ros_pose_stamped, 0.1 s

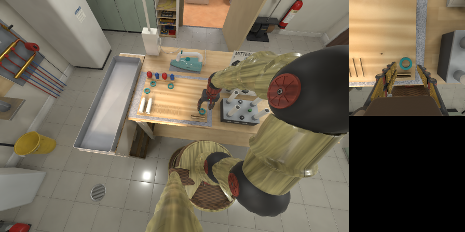R 408 8 77, 0 -2 -100, -3 -100 2, 63. Base. Camera 32 195 796, 38 2 -92, 6 -100 0
pose: {position: {x: 0.4079, y: 0.0075, z: 0.0772}, orientation: {x: 1.000, y: -0.016, z: -0.002, w: 0.011}}
gripper: {position: 0.0626}
base: {forward: 0.0000, left: 0.0000, turn_left: 0.000}

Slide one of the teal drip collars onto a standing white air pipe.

pose: {position: {x: 0.4091, y: 0.0094, z: 0.0647}, orientation: {x: 1.000, y: -0.027, z: -0.002, w: -0.001}}
